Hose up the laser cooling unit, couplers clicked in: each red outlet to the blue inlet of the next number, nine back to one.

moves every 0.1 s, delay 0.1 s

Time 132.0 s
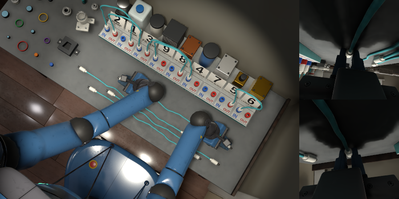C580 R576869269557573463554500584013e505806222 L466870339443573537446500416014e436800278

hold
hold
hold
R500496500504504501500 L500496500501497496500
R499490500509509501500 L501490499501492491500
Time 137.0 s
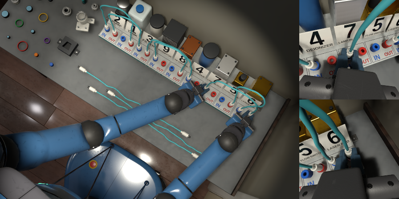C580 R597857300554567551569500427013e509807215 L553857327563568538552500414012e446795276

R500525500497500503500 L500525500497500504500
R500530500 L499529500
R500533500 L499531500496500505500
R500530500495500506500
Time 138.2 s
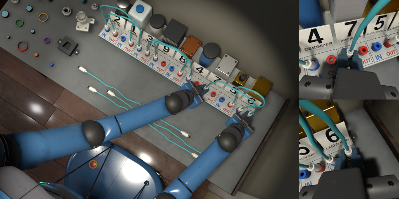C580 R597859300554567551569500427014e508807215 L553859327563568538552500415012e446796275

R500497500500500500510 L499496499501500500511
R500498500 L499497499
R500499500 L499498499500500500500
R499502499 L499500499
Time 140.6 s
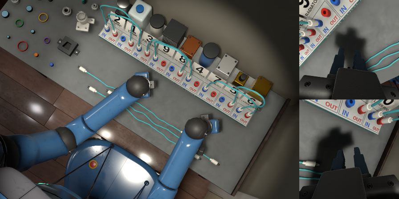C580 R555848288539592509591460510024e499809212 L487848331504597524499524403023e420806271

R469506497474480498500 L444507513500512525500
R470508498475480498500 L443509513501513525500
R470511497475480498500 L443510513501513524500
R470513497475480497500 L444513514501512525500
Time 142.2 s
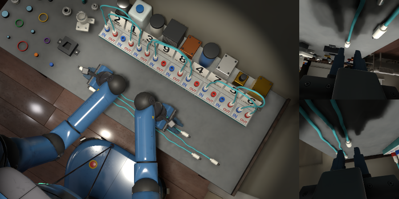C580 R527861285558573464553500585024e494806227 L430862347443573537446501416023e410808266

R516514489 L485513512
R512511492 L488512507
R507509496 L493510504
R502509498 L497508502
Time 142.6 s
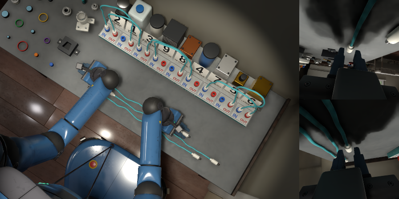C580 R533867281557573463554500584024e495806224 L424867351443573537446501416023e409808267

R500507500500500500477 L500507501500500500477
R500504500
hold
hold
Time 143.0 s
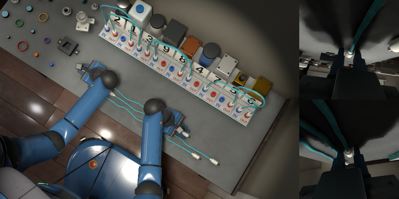C580 R533869281557573463554500584015e495806225 L423870351443573537446500416019e410808268

L500500500
hold
hold
hold
R500496500504504501500 L501496500501496497500
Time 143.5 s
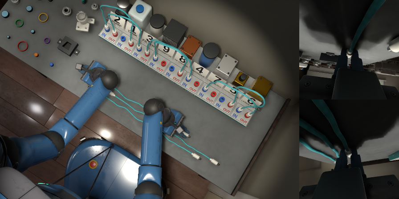C580 R533869281557573464554500584012e495806225 L423870351443573537446501416012e410808268

R499491500508508503500 L501490499502491492500
R498483501513513505500 L501482499504484487500
R496477502517517507500 L502477498506479483500
R494476507519520507500 L505476499506477480500
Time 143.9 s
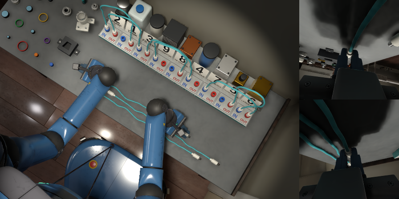C580 R533864281548582468566491575012e496807220 L424864351448580531462512408012e409808267

R492477511519521507500 L507477501506477480500
R491478515518520507500 L509478503506477480500
R491479518519520508500 L511479504506477480500
R490480520519520508500 L512480505506477480500
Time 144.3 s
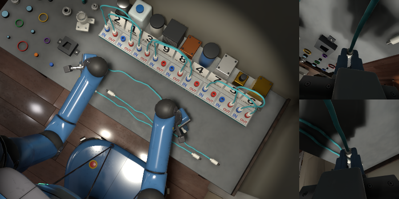C580 R529854286530594481587482547012e497807219 L427854352465591524502527404012e408808269

R490480521519520507500 L513479505506476480500
R489479522520520507500 L513479505506476480500
R490479522520520507500 L513479506506477480500
R490479522519520508500 L513480506506477479500
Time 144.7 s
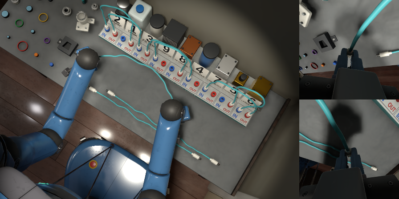C580 R525845296516599503598483512012e498808218 L433845354485596524544528415012e408808270

R490479524519520508500 L513480507506477480500
R489480527520520507500 L515480509506477480500
R488481531521518507500 L518481511507478479500
R486486540521513506500 L524486515508481480500
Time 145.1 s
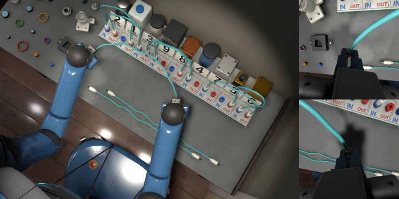C580 R520836307510595528598496479012e497808217 L440836358506595532577516439012e407808270

R485492550520508505500 L529492519509485482500
R484501555516501501500 L533502522509492487500
R484510557512495498500 L535511524509498491500
R487515553511492497500 L532516524509501493500
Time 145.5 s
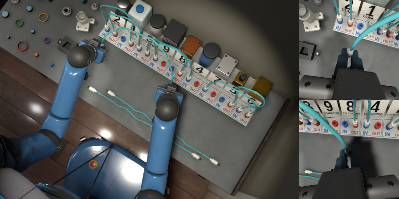C580 R513834329509585552596507472012e497806224 L453835366520587546589503455012e408808271

R490517546511493496500 L527517523510502494500
R494519536510495495500 L521518520510501495500
R498520527509497494500 L515519516510501495500
R501520520509499494500 L510520515509501495500
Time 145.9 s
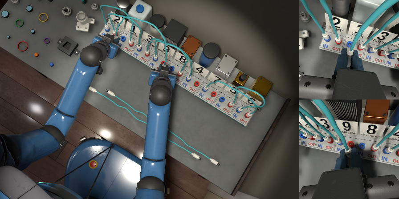C580 R510842348508576564598506481012e496804231 L464842376528577557589501455012e410808273

R503519516508500494500 L507520514508501495500
R503515511506499495500 L505515510506500497500
R501509507504499497500 L503510506504500498500
hold
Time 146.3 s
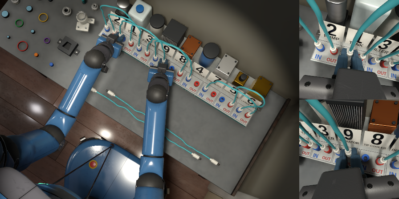C580 R510849354513568572598501482012e496804232 L467850381533569564589500454012e410808273

R500501500
hold
hold
hold
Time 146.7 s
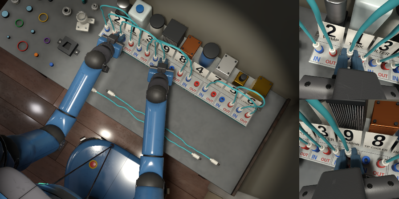C580 R510850355513567573598500482012e496804232 L467850382534568565589500454012e410808273

hold
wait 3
R501506500 L501506502
R502512500 L502512504
R501512500 L502512503
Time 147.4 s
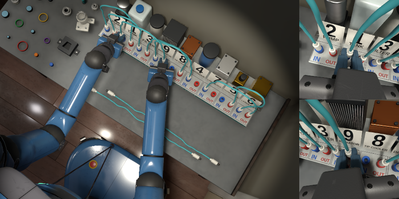C580 R511852354513567573598500482012e496804233 L467852382534569565589500454012e410807274

R500510500 L501510501
R500510500 L500510500
R500511500499500500500 L499511499
R501513500498500500500 L499514499499500501500
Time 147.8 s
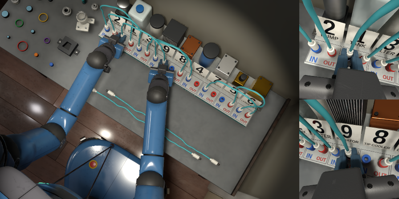C580 R511856355513567573598500482012e496803234 L468856383534568565589500454012e411807275

R501519500497500500500 L499521499497500502500
R501523500496500501500 L499526499
R501528499495500501500 L499530499495500503500
R501530499 L499532499493500503500
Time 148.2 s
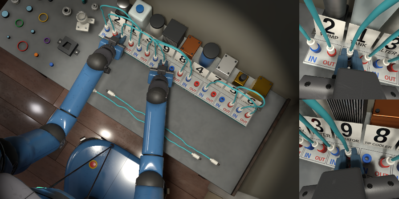C580 R511858355513566574598500482012e497802236 L468858383534566567589501454012e411807276

L499532499
R501520499 L499522499493500503500
R501512499495500501500 L499512499495500502500
R501504499497500501500 L499504500496500502500
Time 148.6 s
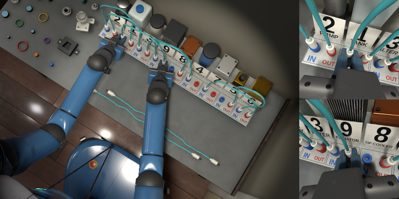C580 R511859355513566574598500482012e496803235 L468859383534566567589500454013e411807275

R501498499499500500500 L499498500498500501500
R501496499 L500496500
hold
hold
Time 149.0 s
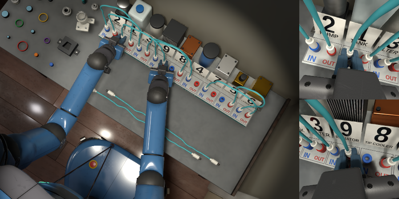C580 R511859355513567573598500482012e496804234 L468859383534568565589500454012e411807274

R501497499500501500511 L499498500501500500511
R500498499 L499499500
R500499499500500499500
L499501499500500500500
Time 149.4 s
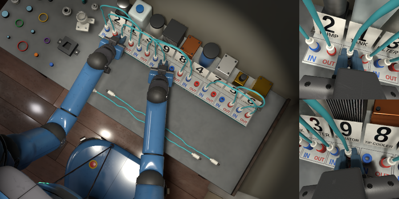C580 R511858355513567573598500482023e496803234 L468858383534568565589500454023e411807275

R500500499 L499501498
R500499498 L499500498
R500497497 L499497497
R499495494 L498494495
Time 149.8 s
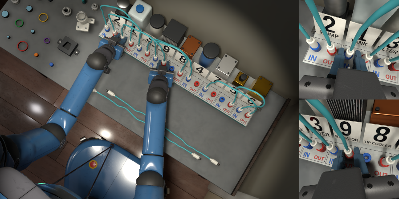C580 R511858354514567573598500482023e496804233 L467859382534568565589500454023e410807274

R498490489 L495490490
R497485484 L493486486
R498482478499499499500 L491482481500502502500
R500481472496497498500 L491480476499504505500
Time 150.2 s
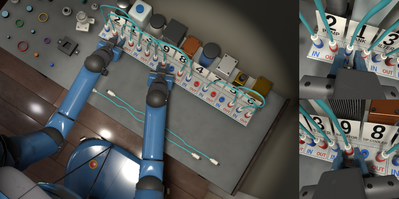C580 R510853349513568572598500482023e495806225 L465853378534568565589500454023e407809268

R507485465490494496500 L494485472497508511500
R513491459484491493500 L497491470496513517500
R518497456480489492500 L499495469495517522500
R521499456478487491500 L500498470494518524500
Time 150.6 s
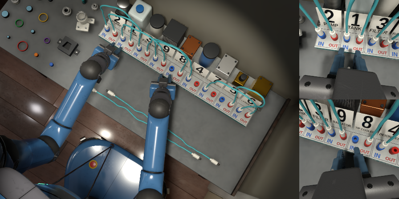C580 R513847332512578561599490494023e496808217 L462847365529577557579514441023e405809263

R522501456478487491500 L501500471493518524500
R523502457478487490500 L501501472493519525500
R523502457477487490500 L501502472494519525500
R523502457477487490500 L501502472494519525500
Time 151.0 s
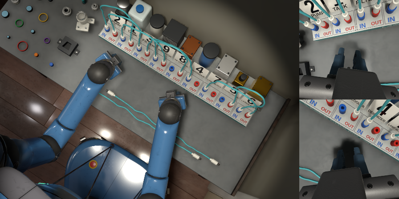C580 R523847313515592536596477519023e497808216 L462847352511589543550532420023e408809265

R524503457477487490500 L501503473493518524500
R524504457477487490500 L501503474493518524500
R525505457477487491500 L500505473493518525500
R525507457477487491500 L500506474494518524500
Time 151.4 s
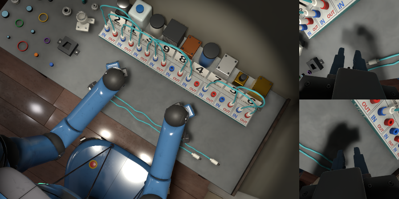C580 R533849295524597508586475545023e498808215 L463849340488593534513536407023e413808267

R525509457477487490500 L500508474494518524500
R524511457477487490500 L500510474494518524500
R524513457477487490500 L500513475494518524500
R524515458478487490500 L500515476493518524500
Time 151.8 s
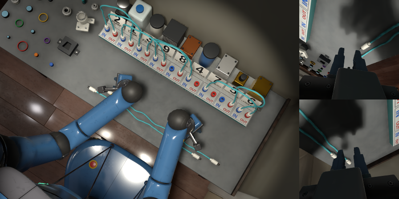C580 R544853276539590482571483568023e497809210 L463853329464587533475525406023e418807267

R523514462479488491500 L500514477494517522500
R520512466481489492500 L501512480495515519500
R515508476487492494500 L500509486496511514500
R509505486492495496500 L500506491497506509500
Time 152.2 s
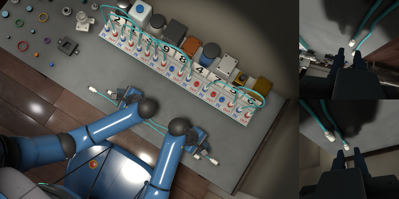C580 R553859260554577465557497582023e495809205 L463859320446575537448505415023e422807266

R504502494
hold
L500500500500500500500
hold
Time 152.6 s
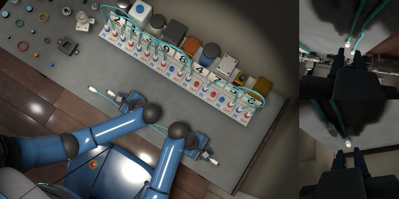C580 R555860258557574463554500584023e495809204 L463860318443573538445501416023e423806266

R501501499 L499501501
R506506495 L493506508500501500500
R512512490500501500500 L486512514
R515514489 L482514514
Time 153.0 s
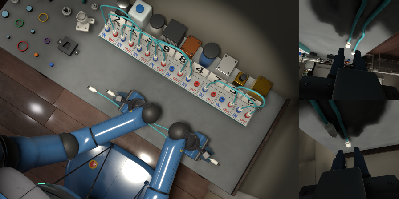C580 R557861256557574463555500584023e495809204 L461861320443573538444500417023e421807266

R515513490 L483513512
R511512492 L488511508
R507510495 L494510505
R503508498 L498508502
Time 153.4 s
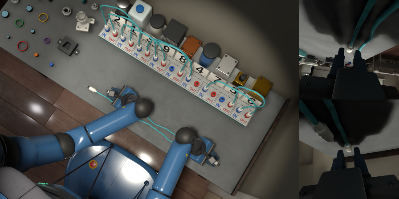C580 R562867252556574463555500583023e495809203 L455867325443573538444500417023e419807266

R501506500500500500477 L500507500500500499477
R500504500 L500504500
hold
hold
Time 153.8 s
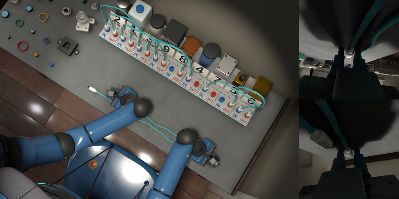C580 R563870252556574463555500583023e495809204 L454870325444573538444501417023e419807266

hold
hold
hold
hold
R499495500504505500500 L500495499500496496500
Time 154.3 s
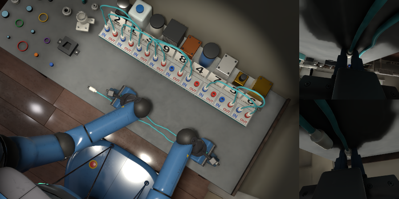C580 R563870252556574463555500583014e495809204 L454870325444573538444501417013e419807266

R499489501509510501500 L501490498501491492500
R498482501515516502500 L502482498501485486500
R498477502519521503500 L505476498501481481500
R498475506521524503500 L510475497501478478500
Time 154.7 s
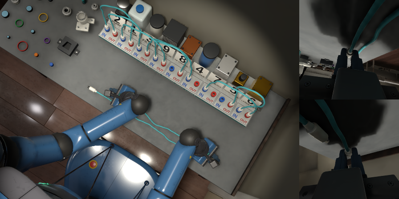C580 R562864252548581466570488571014e495809203 L455864325451582530460510409013e415808266

R500475511522524503500 L516476498502477478500
R502477515522524503500 L521477499502478478500
R503478516522524503500 L524478499501478478500
R503478517522524503500 L525478499501478478500
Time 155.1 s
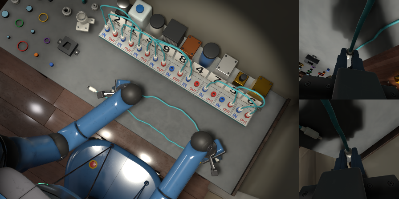C580 R563853258534592481590474534014e496809205 L463853324473594520497520402013e414808266

R503478518523524503500 L527478499501478478500
R503478519523524503500 L528478500501477478500
R504478519522524503500 L528478500502477478500
R505478521522524503500 L530477501502478477500
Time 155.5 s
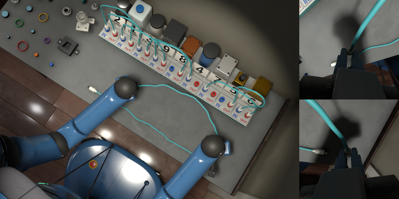C580 R564844266526596503596474490014e498809206 L475844324499599517537516409013e414808267

R505478523523524503500 L533478501502479477500
R505480529524522503500 L542480503502481477500
R505484535523519502500 L551483503502485477500
R503492539519512501500 L558491504503493481500
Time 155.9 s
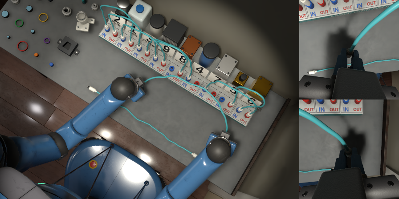C580 R566835277527593527586489451014e500809207 L491834325527594523566500425013e416808267

R501501542515504499500 L563501505504502485500
R501508544511499498500 L564508506505508489500
R500511543509496497500 L562511506506510492500
R501513540508495496500 L557513505506510493500
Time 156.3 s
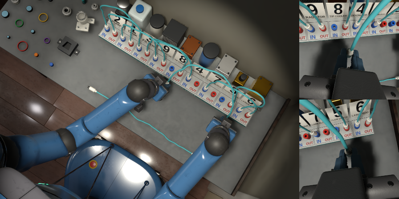C580 R567835296530585544583499444014e502808211 L519835327546585527562491422013e427804272

R502515536508496495500 L550515506507508493500
R504517529509497495500 L538517507508506493500
R505519522509498494500 L528519507509504494500
R507520518508499494500 L521521508509502495500
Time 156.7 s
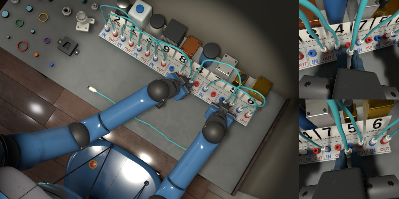C580 R568842311533577556586501448014e503808214 L539842330557576530553494416013e435801275

R508520515508499494500 L515520509509501495500
R506515510506499496500 L510516506507501496500
R503510505503500497500 L505511503504501498500
R501505502
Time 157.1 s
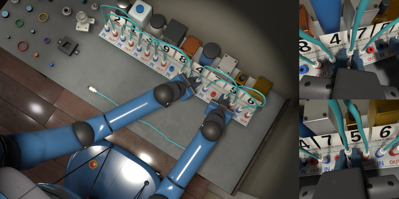C580 R571849316537568563586501449014e503808214 L545849333562569537552499415013e437800275

L500501500501500500500
R500499500
hold
hold
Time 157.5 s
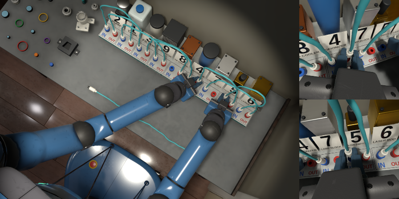C580 R571850317538567563586500449014e503808214 L545850333563568538552500415013e438800275

hold
hold
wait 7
R499506498 L498505500
R498512497 L497511499
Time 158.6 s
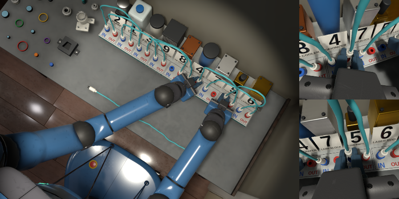C580 R571850317538567563586500449014e503808214 L545850333563568538552500415013e438800275

R498512498 L498512499
R499510499 L499510500
R499510499 L500510500500500501500
R500512500 L500511500
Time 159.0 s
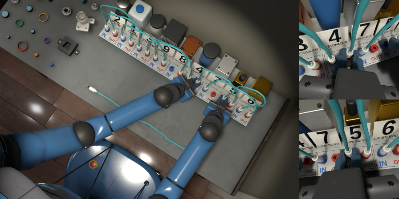C580 R571856316538567563586500449014e503808214 L544856333562568538552500415013e438800275

R500515500499499501500 L500514499499500501500
R500520499 L500519500499500502500
R500525500497500502500 L500523500498500503500
R500529500495500503500 L500527500497500504500
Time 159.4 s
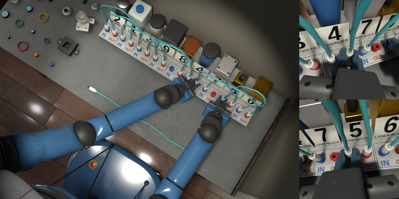C580 R571858316539565565586500449014e503808214 L545858333563567539552501415013e440798276

R500531500494500505500 L499529501
hold
R500520499495500504500 L498519500
R500512499496500503500 L498511500497500504500
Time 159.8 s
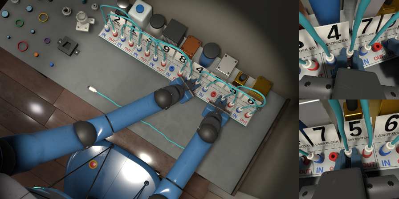C580 R571859316539565565586500449014e503808215 L545859333564567539552500415014e440798276

R500504499497500502500 L499503500498500502500
R500498499499500501500 L499497500499500501500
R500496499 L499495500
hold
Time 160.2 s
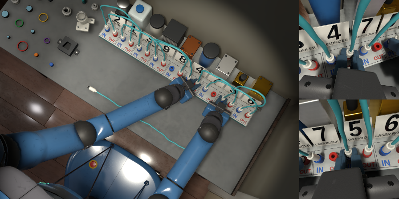C580 R571859316538567564586500449014e503808214 L545859333563568538552500415014e438800275

hold
R500497499500500499510 L499496500501500499510
R500498499 L499498500
R499499499 L499498500501500500500
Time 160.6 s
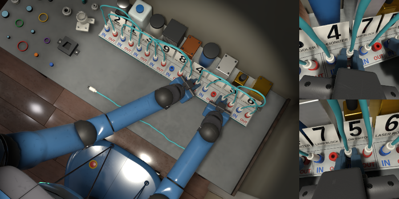C580 R571859316538567564586500449014e503808214 L545859333563568538552500415014e439799276

R499499499500500500500
L498498500500500500500
R499499498 L497500499
R498497496 L496497498
